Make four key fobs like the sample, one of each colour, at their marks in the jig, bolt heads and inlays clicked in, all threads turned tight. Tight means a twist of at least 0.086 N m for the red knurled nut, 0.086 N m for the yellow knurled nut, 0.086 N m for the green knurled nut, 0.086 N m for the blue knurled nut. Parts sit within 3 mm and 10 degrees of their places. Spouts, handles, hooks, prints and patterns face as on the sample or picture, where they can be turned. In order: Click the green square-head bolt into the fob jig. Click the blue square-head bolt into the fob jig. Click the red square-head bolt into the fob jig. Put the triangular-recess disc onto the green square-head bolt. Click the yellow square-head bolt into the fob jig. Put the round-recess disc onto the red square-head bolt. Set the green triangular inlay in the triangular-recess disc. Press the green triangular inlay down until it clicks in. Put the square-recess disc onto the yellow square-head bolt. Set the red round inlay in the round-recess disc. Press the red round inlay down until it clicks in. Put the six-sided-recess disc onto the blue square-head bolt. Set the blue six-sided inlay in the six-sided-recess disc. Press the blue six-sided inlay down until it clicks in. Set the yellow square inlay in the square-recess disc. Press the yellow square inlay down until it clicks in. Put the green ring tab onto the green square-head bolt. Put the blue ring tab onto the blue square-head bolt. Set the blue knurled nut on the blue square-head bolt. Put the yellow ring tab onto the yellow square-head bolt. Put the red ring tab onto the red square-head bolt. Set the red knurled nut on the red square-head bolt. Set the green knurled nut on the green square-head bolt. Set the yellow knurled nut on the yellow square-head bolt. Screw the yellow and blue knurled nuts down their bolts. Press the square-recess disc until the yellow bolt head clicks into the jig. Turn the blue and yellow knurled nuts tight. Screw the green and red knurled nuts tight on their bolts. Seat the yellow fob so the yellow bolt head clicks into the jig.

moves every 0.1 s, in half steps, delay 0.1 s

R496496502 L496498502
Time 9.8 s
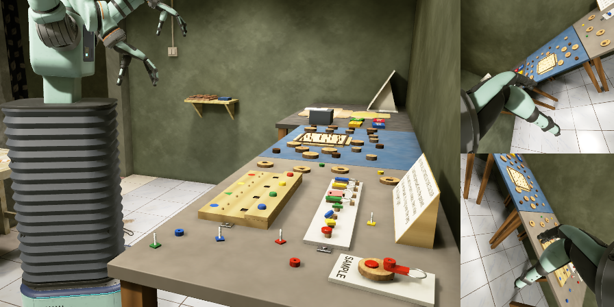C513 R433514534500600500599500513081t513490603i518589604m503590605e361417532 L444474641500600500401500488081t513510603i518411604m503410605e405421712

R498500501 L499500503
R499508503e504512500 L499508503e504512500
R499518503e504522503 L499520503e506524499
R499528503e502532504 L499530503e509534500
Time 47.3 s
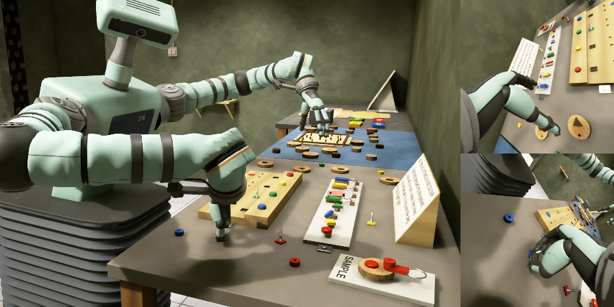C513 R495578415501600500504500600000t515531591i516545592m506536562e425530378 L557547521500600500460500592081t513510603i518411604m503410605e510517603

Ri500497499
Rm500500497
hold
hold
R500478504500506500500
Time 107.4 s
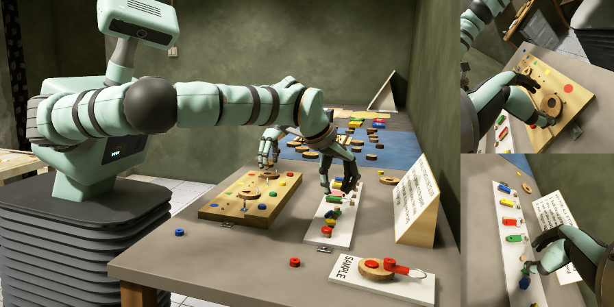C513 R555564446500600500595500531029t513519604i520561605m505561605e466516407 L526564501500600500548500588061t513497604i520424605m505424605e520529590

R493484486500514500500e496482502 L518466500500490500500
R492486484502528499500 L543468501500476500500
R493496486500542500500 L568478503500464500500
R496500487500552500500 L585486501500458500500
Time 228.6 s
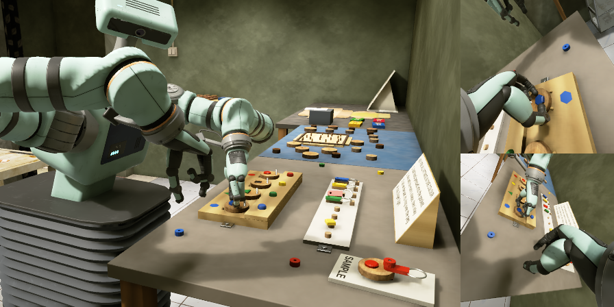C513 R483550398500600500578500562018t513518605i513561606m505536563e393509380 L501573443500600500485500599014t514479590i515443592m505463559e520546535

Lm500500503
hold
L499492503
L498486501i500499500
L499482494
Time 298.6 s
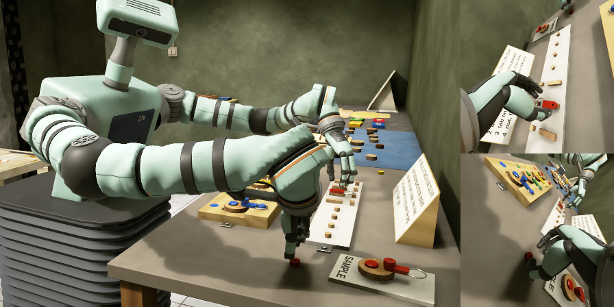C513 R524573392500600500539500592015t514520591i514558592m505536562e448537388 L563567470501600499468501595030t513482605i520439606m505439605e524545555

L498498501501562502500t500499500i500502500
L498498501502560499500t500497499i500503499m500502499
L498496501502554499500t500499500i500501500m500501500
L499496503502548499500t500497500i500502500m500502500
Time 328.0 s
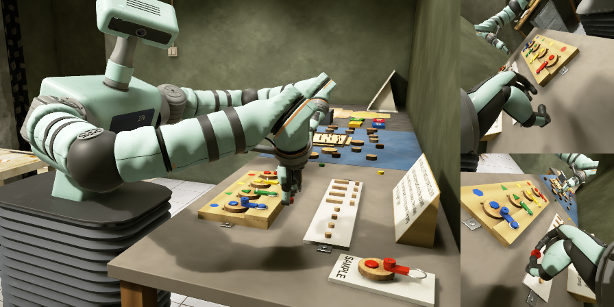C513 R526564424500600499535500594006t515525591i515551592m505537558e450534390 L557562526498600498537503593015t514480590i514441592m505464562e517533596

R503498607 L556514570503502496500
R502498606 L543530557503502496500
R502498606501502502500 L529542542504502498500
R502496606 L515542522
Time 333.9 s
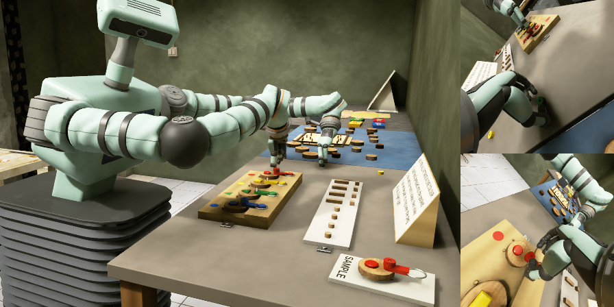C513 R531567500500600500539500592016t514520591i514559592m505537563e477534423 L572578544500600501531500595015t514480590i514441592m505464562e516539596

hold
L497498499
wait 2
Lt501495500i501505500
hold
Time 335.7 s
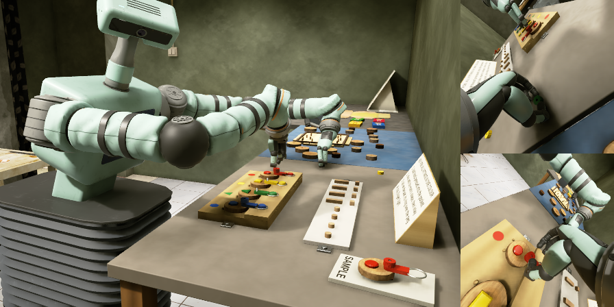C513 R530567500500600500539500592016t514520591i514559592m505537563e477534423 L572579544500600500531500595006t515475590i515449591m505464559e516540596

R496468497 L497466499
R493450486 L489444487i500502499
R484440468 L477430471e505468496
R476444445e479468457 L462438449500502500500e505472496
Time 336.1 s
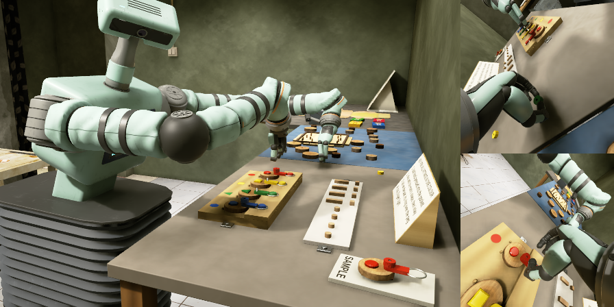C513 R530560498500600500539500592016t514520591i514559592m505537563e476529420 L571571542500600501531500595006t515475590i515449592m505464558e516535596

R467462423 L447456428
R463480409 L440476413498502501500
R461492406 L438490408498504501500
R461498406 L436496409
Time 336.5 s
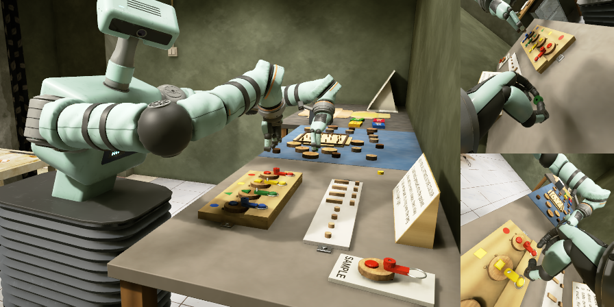C513 R524553484501600500539500592016t514520591i514559592m505537563e469526409 L561564529500600501532499595006t515475590i515449592m505464558e517533596

R460498404 L436498409
R458496405 L435496407498502501500
R458498405 L435496407498504501500
R461500406 L436498409
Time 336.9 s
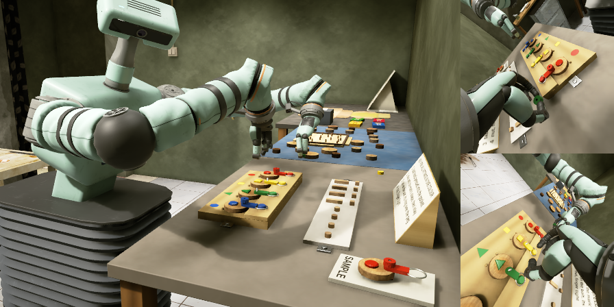C513 R516553463501600500539499592016t514520591i514559592m505537563e456528394 L547564509500600501534499594006t515475590i515449592m505464558e520535589

R461498406 L437498411
R461498406 L437496411497502499500
R461500406 L437496411499504498500
R462504412 L437498411
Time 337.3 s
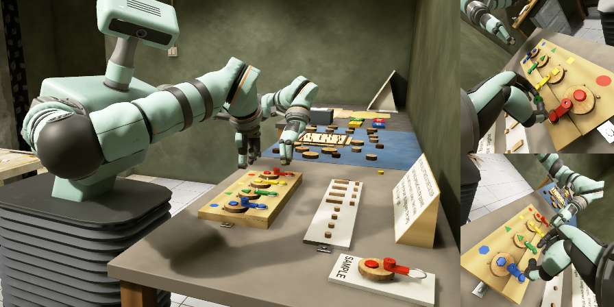C513 R507553442501600500539499592016t514520591i514559592m505537563e440528383 L534564488500600500536500593006t515475590i515449592m505464558e524537577

R467510423 L439498410498502501500
R477516442 L442502417498502501500
R486520467 L448506430
R493516486 L461514448497502499500
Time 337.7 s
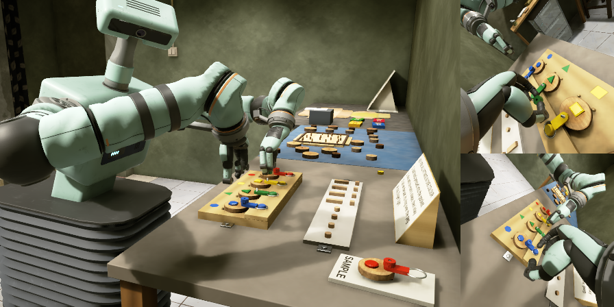C513 R500556424500600500539499592016t514520591i514559592m505537563e426529378 L519565467500600501538499592006t515475590i515449592m505464558e525537556

R496506497 L475520467
L489518486
hold
L499500503
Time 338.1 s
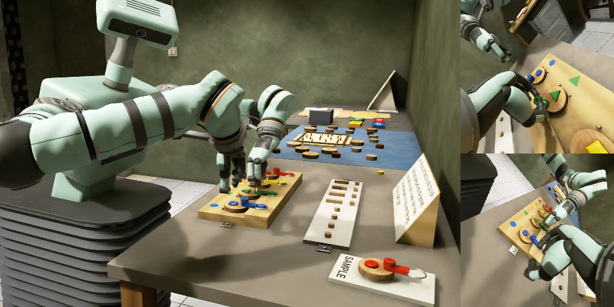C513 R500558423500600500539500592016t514520591i514559592m505537563e426529378 L515568460500600500539500592006t515475590i515449592m505464558e525539552

hold
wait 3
R498498505 L501496506
hold
R500496504
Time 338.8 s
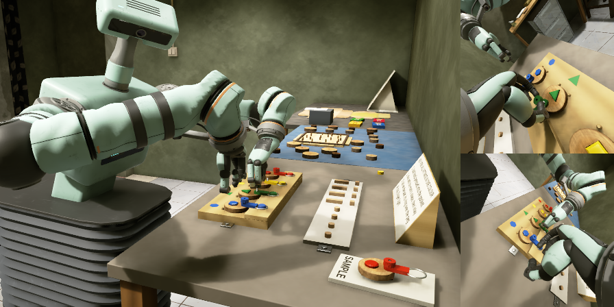C513 R500558423500600500539500592016t514520591i514559592m505537563e426529378 L515569460500600500539500592006t515475590i515449592m505464558e525540552

hold
hold
L496498502
L496500502
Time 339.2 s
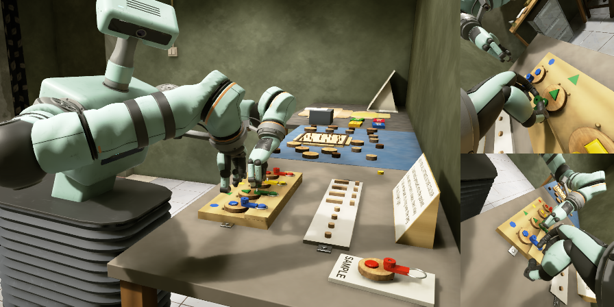C513 R500558424500600500539500592016t514520591i514559592m505537563e426529378 L515569460500600500539500592006t515475590i515449592m505464558e525540552

L496502502
L498504501
L499506503
L499506503
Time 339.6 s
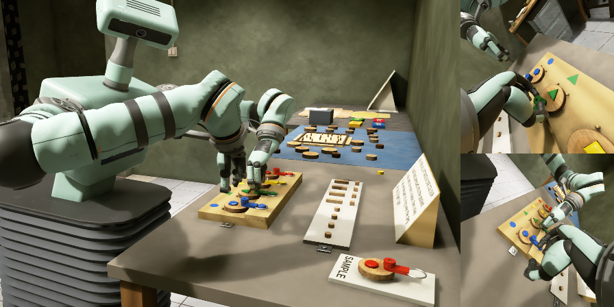C513 R500558424500600500539500592016t514520591i514559592m505537563e426529378 L515570460500600500539500592006t515475590i515449592m505464558e525540552

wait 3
Lt500499500
Lt499500500i500501500
Lt500501500i500499500
Lt500502500i500498500
Lt500503500i500497500
Lt499503500i499497500
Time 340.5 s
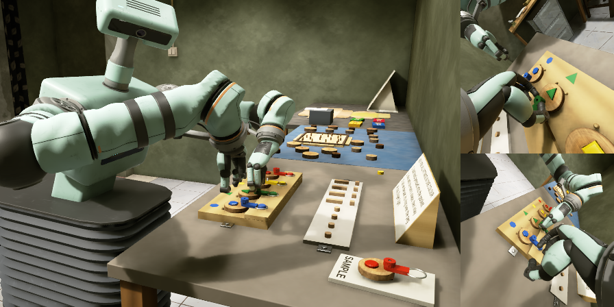C513 R500558424500600500539500592016t514520591i514559592m505537563e426529378 L514571460500600500539500592008t515476590i515448592m505464558e525541552

Lt499504500i499494500m500500502
Lt499502500m500500503
Lt500501500
Lm500500502
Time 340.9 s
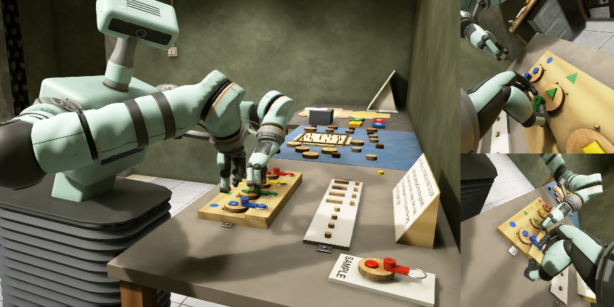C513 R500558424500600500539500592016t514520591i514559592m505537563e426529378 L515571460500600500539500592014t514480590i514443592m505464560e525541552

L499492503
L499486503
L499482503
L497482504
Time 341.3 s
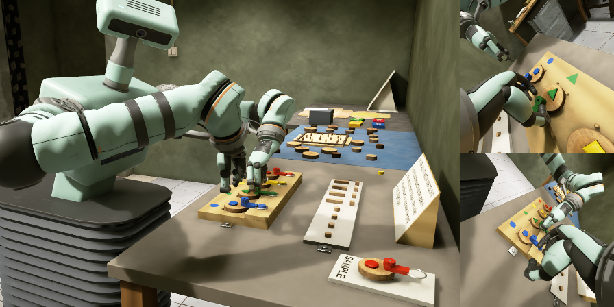C513 R500558424500600500539500592016t514520591i514559592m505537563e426529378 L515570460500600500539500592015t514480590i514441592m505464562e525540552

L496486502
L498492501
hold
hold
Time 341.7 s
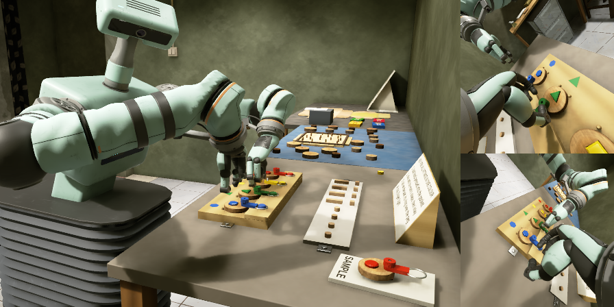C513 R500558424500600500539500592016t514520591i514559592m505537563e426529378 L514568460500600500539500592015t514480590i514441592m505464562e525539552

L506480508501496502500
L519464515501490502500
L540468532500478500500
L563478547499466498500
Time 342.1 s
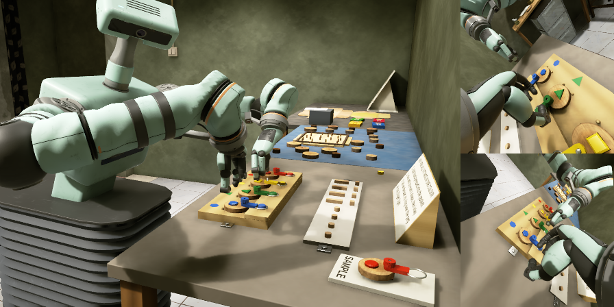C513 R500558423500600500539500592016t514520591i514559592m505537563e426529378 L518563462500600500533500594015t514480590i514441592m505464562e525536553

L579486557500460500500
L587492560500458500500
L588496562500456500500
L588498562500454500500
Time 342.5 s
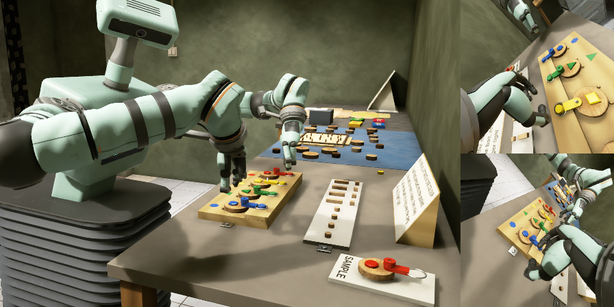C513 R500558424500600500539500592016t514520591i514559592m505537563e426529378 L536561474499600500503500600015t514480590i514441592m505464562e526533566

L588496562502454499500
L588496562501456497500
L588498562499456498500
L587498560500456500500
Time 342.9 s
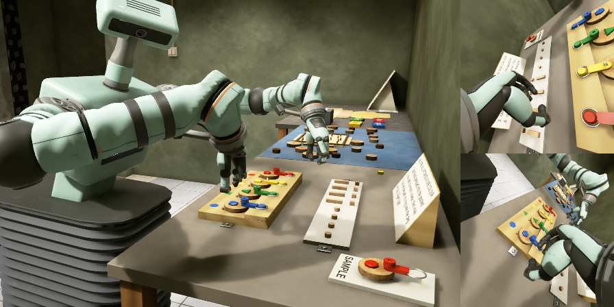C513 R500558424500600500539500592016t514520591i514559592m505537563e426529378 L556561488500600500469500595015t514480590i514441592m505464562e524531576

L587498560502456499500
L587496560501456497500e497488508
L587496560499456498500
L587496560499454498500
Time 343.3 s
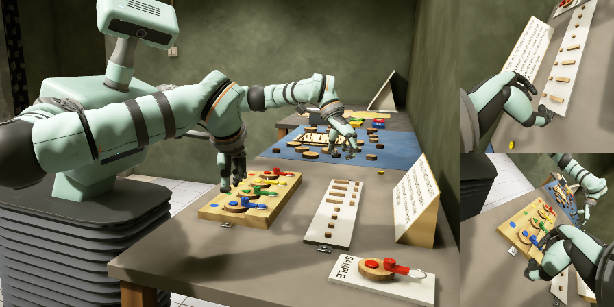C513 R500558424500600500539500592016t514520591i514559592m505537563e426529378 L576561501499600500439500579015t514480590i514441592m505464562e523529581

L587496560502454499500
L586498558502456499500
L586504558501456497500
L582512558501456497500
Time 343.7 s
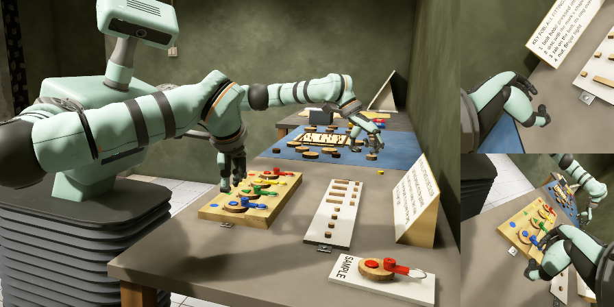C513 R500558424500600500539500592016t514520591i514559592m505537563e426529378 L595562514499600499416499554015t514480590i514441592m505464562e523528579

L567528546501460497500
L546544531501466497500
L524546517501474497500
L507536505501482497500
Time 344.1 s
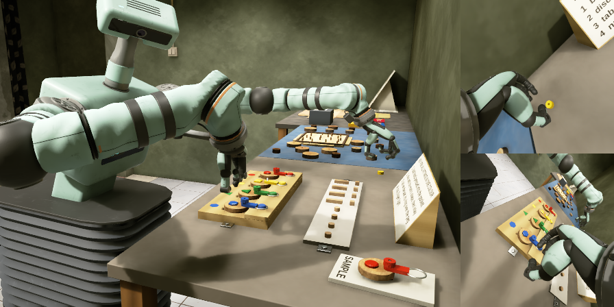C513 R500558424500600500539500592016t514520591i514559592m505537563e426529378 L609569523499600499404500528015t514480590i514441592m505464562e525530572

L498518501502490499500
L497504499
hold
hold
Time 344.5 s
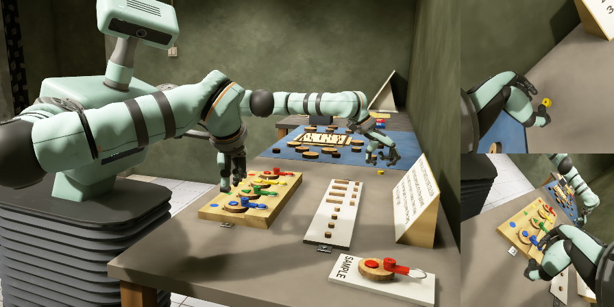C513 R500558424500600500539500592016t514520591i514559592m505537563e426529378 L610573524500600500402500522015t514480590i514441592m505464562e525532571

hold
hold
L494496501
L493496499
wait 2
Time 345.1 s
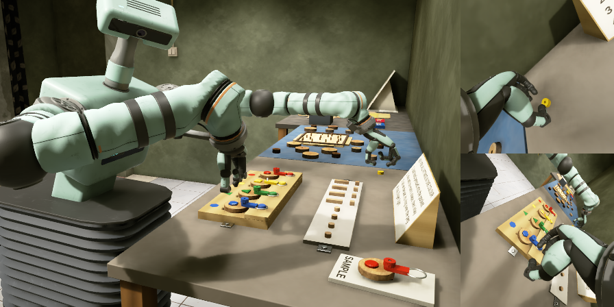C513 R500558424500600500539500592016t514520591i514559592m505537563e426529378 L609573523500600500402500522015t514480590i514441592m505464562e525532571

hold
L496504502499502498500
L496510502497506499500
L498516501498508501500
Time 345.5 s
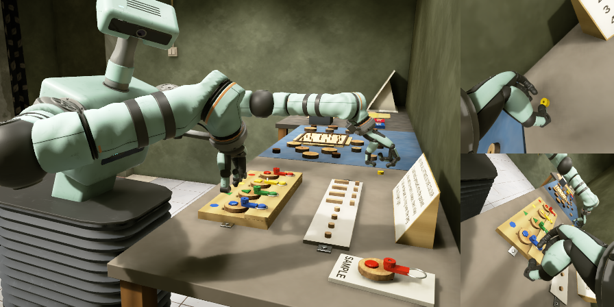C513 R500558424500600500539500592016t514520591i514559592m505537563e426529378 L609575523500600499403501524015t514480590i514441592m505464562e525533572

L498520501500506500500
L496518500
L496512502500502500500
L496504502
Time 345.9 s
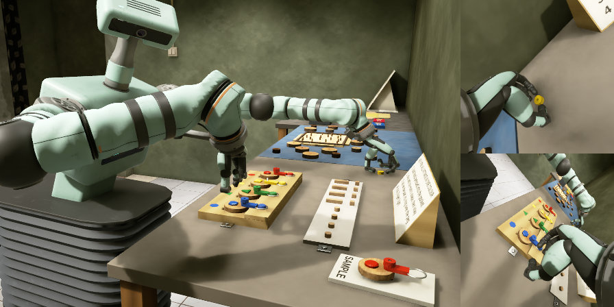C513 R500558424500600500539500592016t514520591i514559592m505537563e426529378 L609579523500600499404500527015t514480590i514441592m505464562e525535572

hold
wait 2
Lt500495500i500505500
hold
hold
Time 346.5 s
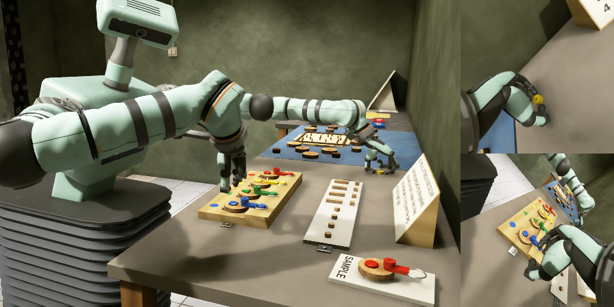C513 R500558424500600500539500592016t514520591i514559592m505537563e426529378 L609579523500600499404500527010t514477590i514445591m505464562e525535572

Li500505500
Lt500498500
Li500505500
Lt500501500i500501500
